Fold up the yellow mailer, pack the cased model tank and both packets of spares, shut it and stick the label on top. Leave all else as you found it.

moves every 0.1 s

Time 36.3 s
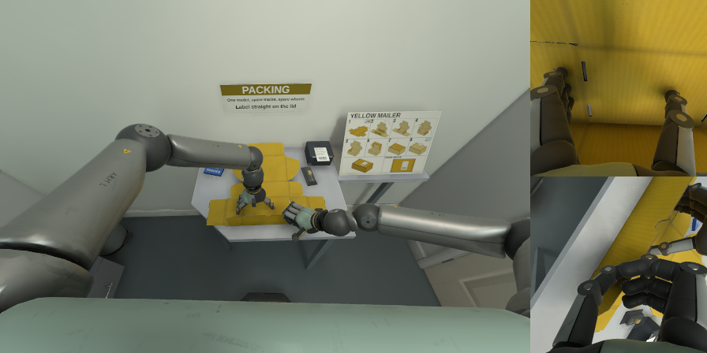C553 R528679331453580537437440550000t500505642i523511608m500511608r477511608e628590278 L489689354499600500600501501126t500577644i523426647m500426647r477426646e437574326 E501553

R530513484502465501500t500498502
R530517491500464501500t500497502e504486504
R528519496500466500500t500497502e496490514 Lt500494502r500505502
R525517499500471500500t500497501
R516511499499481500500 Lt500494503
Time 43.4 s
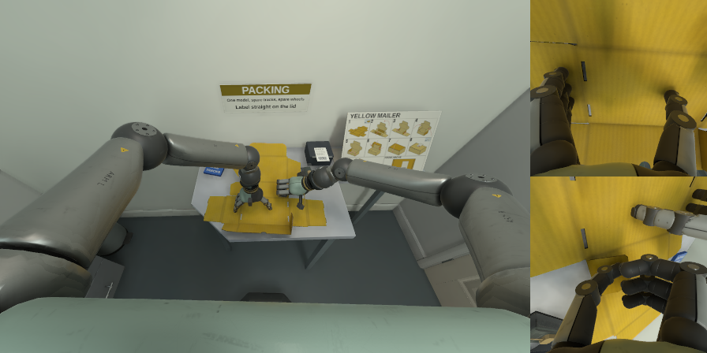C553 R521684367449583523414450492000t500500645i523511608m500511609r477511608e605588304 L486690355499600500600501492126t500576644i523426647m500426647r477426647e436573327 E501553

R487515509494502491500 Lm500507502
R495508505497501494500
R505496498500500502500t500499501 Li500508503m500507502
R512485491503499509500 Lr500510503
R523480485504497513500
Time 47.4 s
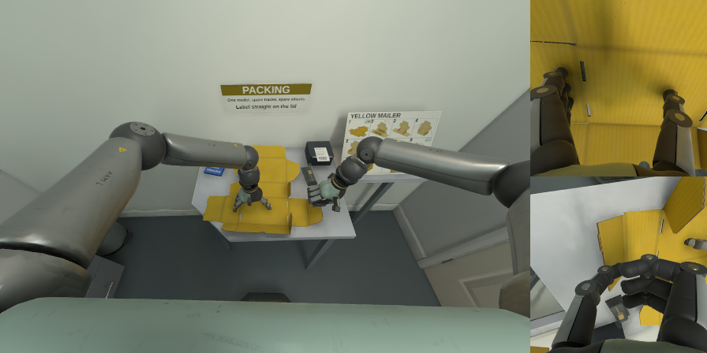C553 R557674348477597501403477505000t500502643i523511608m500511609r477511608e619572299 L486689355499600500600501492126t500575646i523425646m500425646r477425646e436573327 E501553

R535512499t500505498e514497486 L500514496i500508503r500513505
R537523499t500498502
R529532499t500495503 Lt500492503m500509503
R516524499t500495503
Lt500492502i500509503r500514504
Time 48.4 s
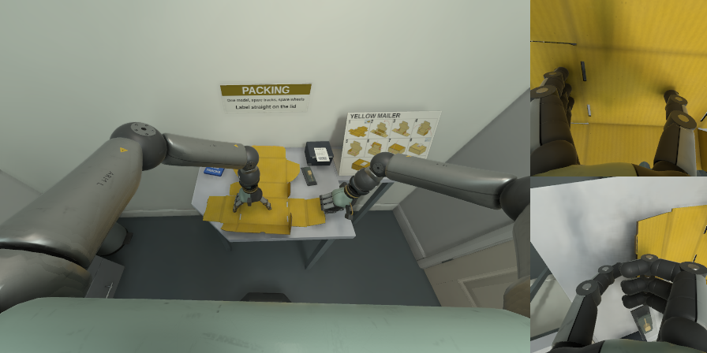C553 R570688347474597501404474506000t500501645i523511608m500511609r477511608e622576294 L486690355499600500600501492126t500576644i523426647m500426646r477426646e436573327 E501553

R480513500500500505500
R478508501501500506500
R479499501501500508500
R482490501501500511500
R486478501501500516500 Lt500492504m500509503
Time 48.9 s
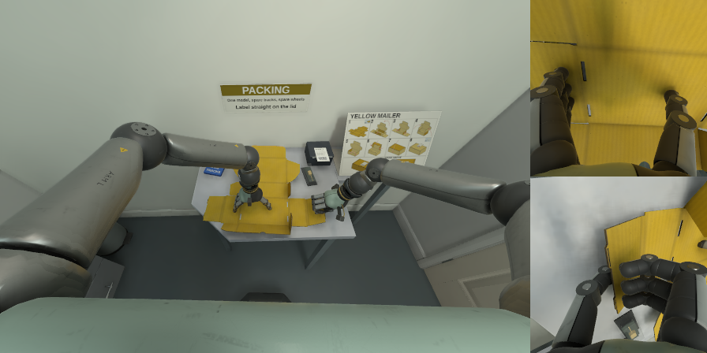C553 R559688347459591502409459505000t500500645i523511608m500511609r477511608e621580293 L486690355499600500600501492126t500576644i523426647m500426646r477426646e436573327 E501553

R486469501501500520500
R482463501501500518500
R474462501501500513500e507491496 L500513496
R464465502500499507500
R456470502500499503500t500506497 Lt500492503
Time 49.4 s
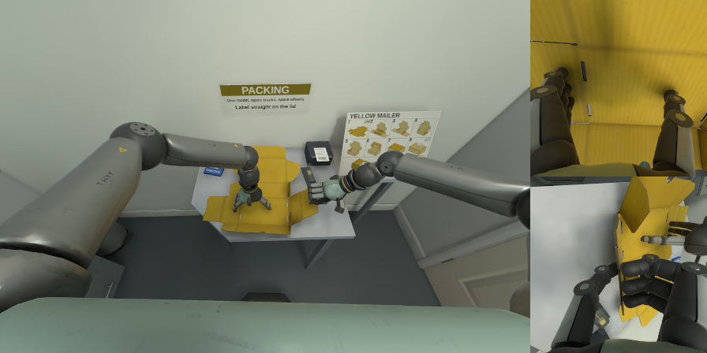C553 R545669348439579503421439505000t500495647i523512609m500511609r477512609e626576289 L486690355499600500600501492126t500576645i523426647m500426647r477426646e435573327 E501553

R450479502t500507496 Li500508502r500513505
R448487502t500508496i500498498r500498499
R449495502r500498498
R451500502t500514494r500497497 Li500507503
R462499502500500501500t500517493r500499499
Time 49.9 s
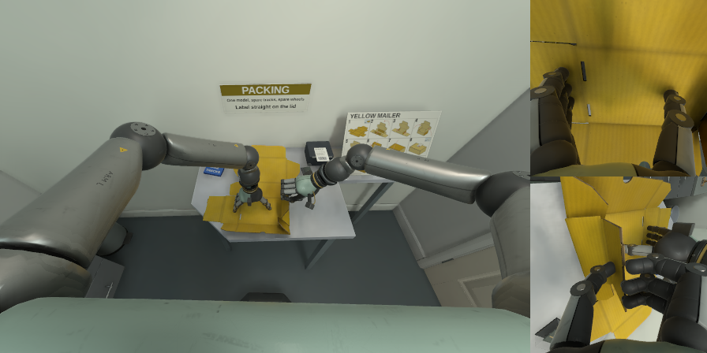C553 R521665349440580504420440505006t500487649i523517614m500511609r477511608e616580298 L486690355499600500600501492126t500575645i523427646m500426647r477426647e435573326 E501553

R474492501500500500500t500520492i500493493e487497513
R488476500501499496500t500523491i500490490r500501501e494484512 Lr500514504
R506468499501500489500t500515493i500496497
R520467498504501481500t500509495i500500501 Li500506502m500508503
R529471497507502475500t500499501 Lt500492502
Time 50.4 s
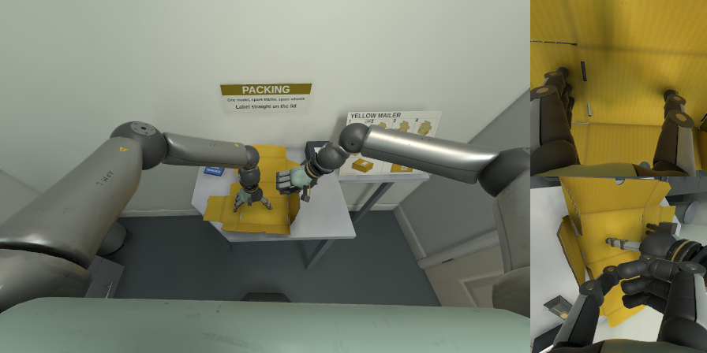C553 R522651349458590508410457504000t500509640i523510607m500511609r477511608e614570304 L486689355499600500600501492126t500576645i523427647m500427647r477426647e436573327 E501553

R530478498509502476500t500493504
R525485498509502480500t500491505
R514493499505501488500 Lt500492503
R505498500i500501500 Lm500507503
Li500505502
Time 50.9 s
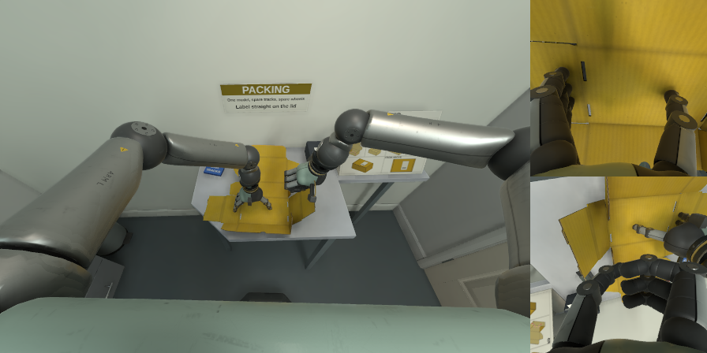C553 R532646348480596518402479502000t500501645i523511608m500511609r477511608e612561307 L486689355498600500600502492126t500576644i523427647m500426647r477426647e436573327 E501553

Lr500513504
Lt500492504
hold
Rt500496502i500501505m500501504r500501504
Rt500478507i500509522m500510521r500509521
Rt500456508i500533537m500533536r500533537 Li500504502r500513503
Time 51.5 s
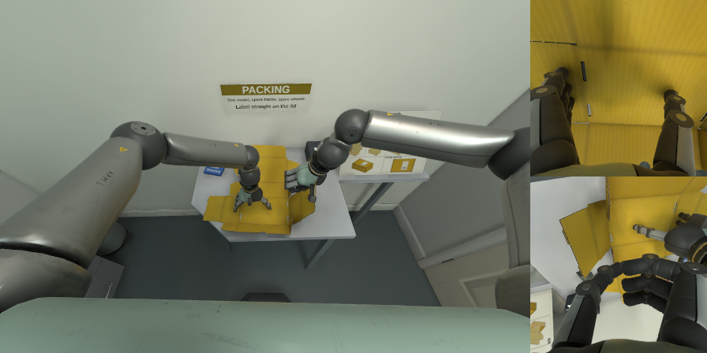C553 R532646348480596518402479502000t500495648i523513616m500513616r477513616e612561307 L486689355499600500600501492126t500575645i523427647m500426647r477426647e436573327 E501553

Rt500441502i500549532m500550532r500549532
Rt500444494i500551515m500551515r500551515
Rt500459491 Lm500507502r500512504
hold
Ri500505499m500505499r500505499
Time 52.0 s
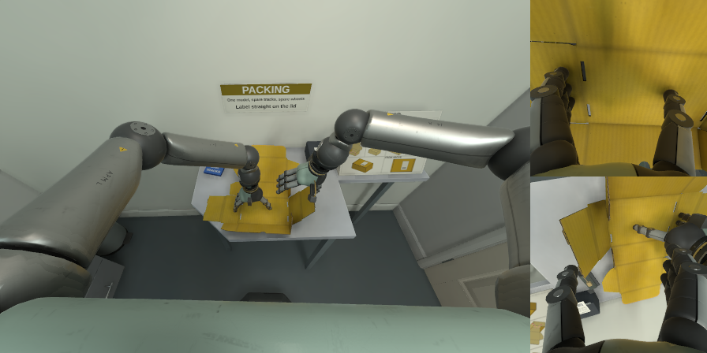C553 R532646348480596518402479502126t500428647i523572647m500572647r477572647e612561307 L486689355499600500600501492126t500575645i523426647m500426647r477427646e436573327 E501553

Lr500511504
Rt500502499i500497500m500496500r500496500 L499506496
Rt500506500i500492500m500492500r500492500 L498494496500499499500t500494502
Rt500509500i500490500m500489500r500490500 L495477496500494499500i500504501
Rt500510500i500490500m500490500r500490500 L489458496500488499500t500497501i500501500m500501501r500504502
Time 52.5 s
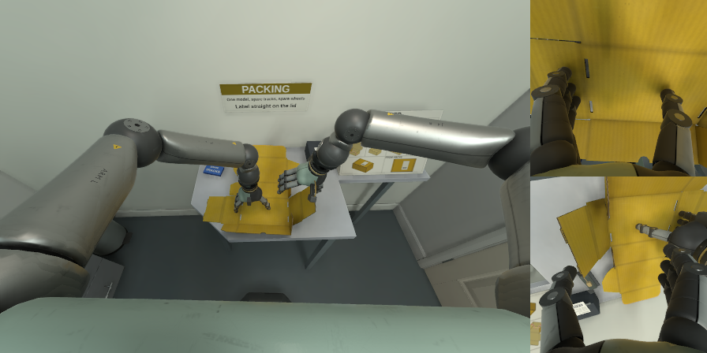C553 R532646348480596518402479503116t500431645i523566647m500565647r477565647e612561305 L485685353499600500600501495121t500570647i523430648m500432649r477436650e432570325 E501553

R498498497t500508500i500496500m500496500r500495500 L482450494499481498500t500504499i500497499m500495499r500493498
R497500498501500499500t500501500i500496500m500497500r500497500 L475453493498472498500t500506498i500496498m500494498r500490497
R489505499502500498500t500500499 L471464492497463497500
R476512501504501495500t500501499 L469476492495454495500i500498499r500495498e456494486
R465521502506502493500t500501500i500501500 L467486491493448493500
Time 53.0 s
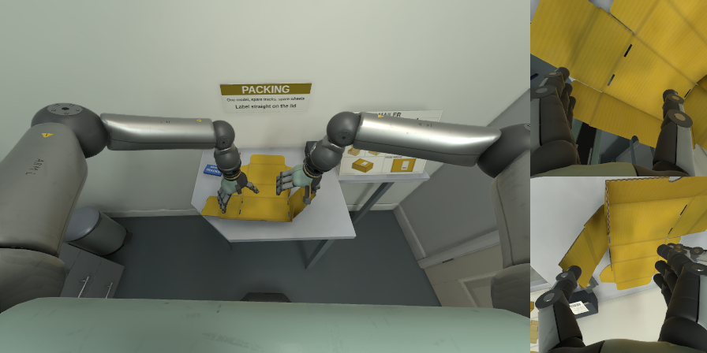C553 R527648348483596521402483502105t500437645i523559647m500559647r477560647e606562310 L473664350505600498586497551126t500575646i523427647m500426647r477427647e410560322 E501553

R459530502507502492500t500504501i500498500m500497500r500497500 L466489491493444492500
R463537502508502493500t500501500i500500499m500499500r500499500e450520519 L467491489492445493500
R472545501508501494500t500503500i500499500m500499500r500499500e456524512 L469491489492446494500
R483548501506501496500t500501499i500501500m500501500r500501500e468526505 L474494487490447494500
R493547502 L479499485486448495500
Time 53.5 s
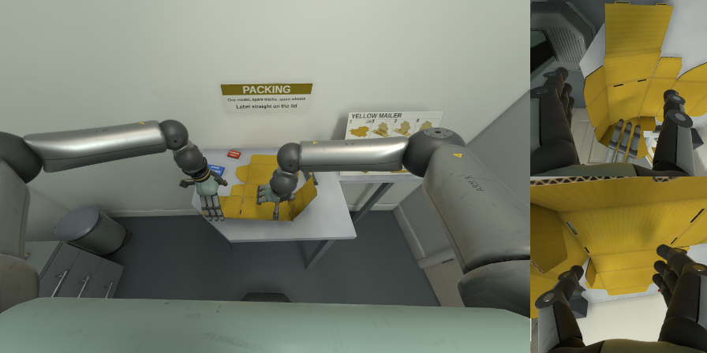C553 R512669350496594533400495504100t500440645i523559647m500558647r477558647e583573319 L458659344522598497501503600126t500576645i523426646m500426647r477426647e386564306 E501553

R499544504502501500500 L482502484483448495500
R502540504m500501500 L484504484482447494500
R501533502 L483505483481446494500e478507473
R501524500 L482505483481446494500
R500516499 L485504484484452495500
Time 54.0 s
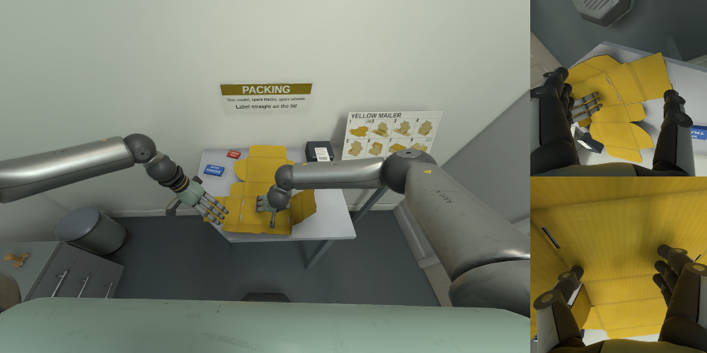C553 R510689352497594534400495504102t500439645i523559647m500559647r477559647e579585316 L448661336536593494420534550126t500576645i523426646m500426647r477426647e372569291 E501553

R501512498 L488503486487461496500
R502514498 L493502491491474497500
R503514498t500501501 L497501498495488498500
hold
Rt500502502
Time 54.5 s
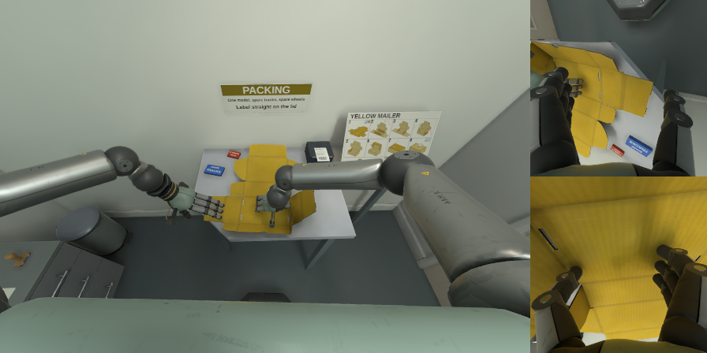C553 R510689354496594535400495504103t500438644i523558646m500559647r477559647e578585318 L444663333543590498410543508126t500576645i523426646m500426647r477426647e368570285 E501553

hold
hold
hold
Rt500503501i500502501 L502500502
hold
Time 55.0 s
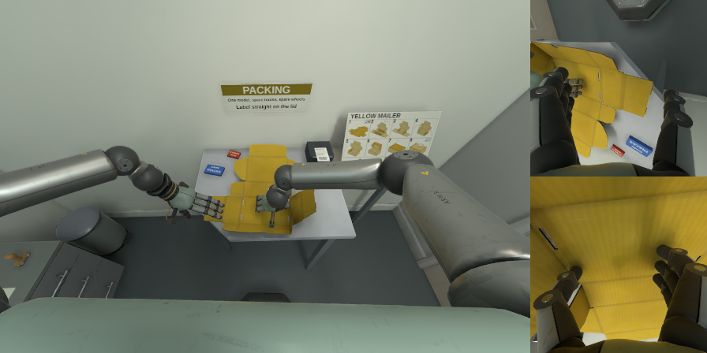C553 R510689354497594535400495504103t500438645i523558646m500559647r477559647e578585318 L444663334542590498410543508126t500576645i523426646m500426647r477426647e368570285 E501553

L502500502
hold
Rt500503501
hold
Rt500504502 Lt500490504i500505503m500505502r500505502
Lt500459511i500518507m500516506r500523508
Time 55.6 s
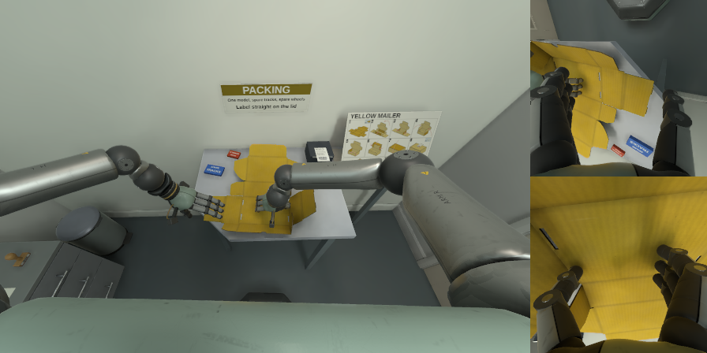C553 R510689354497594534400495504102t500439645i523559646m500559647r477559647e578585318 L444663334542591498410542508125t500571647i523428648m500428648r477429648e368570285 E501553

Lt500426506i500541510m500546510r500546510
Ri500502502 Lt500404487i500551507m500559506r500557506
Rt500504501 Lt500419477i500546502m500543503r500541502
Li500529499r500521499
Lm500510499
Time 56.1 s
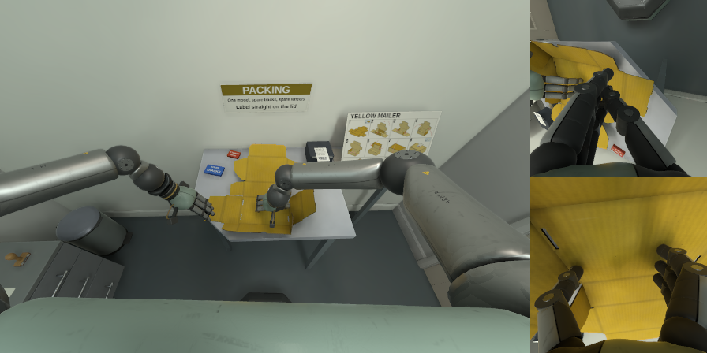C553 R510689354497594534400495504102t500439645i523559647m500559647r477559647e578585318 L444663334542591498410542508000t500482644i523486656m500471658r477485656e368570285 E501553

Lt500486491i500507498m500511499r500504498
Ri500502500 Lt500496496i500512489m500524488r500508490
R502515498 Lt500509500i500505472m500524471r500510472
Lt500518501i500498459m500516456r500499458
Lt500516500i500490468m500515459r500494467
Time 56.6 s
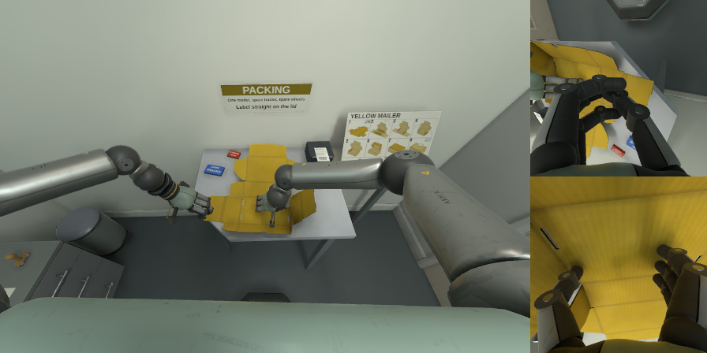C553 R510689354497594534400495504102t500439645i523559647m500559647r477559647e578585318 L444663334542591498410542508000t500491644i523498621m500480632r477497621e368570285 E501553

Lt500514501m500514470r500491484
Lt500508500m500500490
L501500500i500497497m500498497r500496497
Ri500502500 Lt500503500i500498497m500499496r500498496
R502514498 L504510497500500497500t500501500m500501497
